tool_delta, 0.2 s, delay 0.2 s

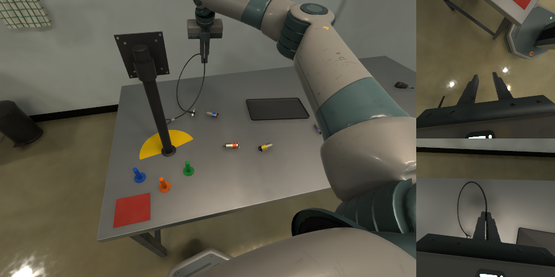R -16 379 780, -3 96 29, 100 1 9, 4. L -556 440 81, 1 100 0, 81 0 -59, 42. Base. Head -24 50. Camera 583, 0 77 64, 100 0 0

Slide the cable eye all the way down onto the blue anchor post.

R490499511488500537496 L611477505500500539500 B500500500
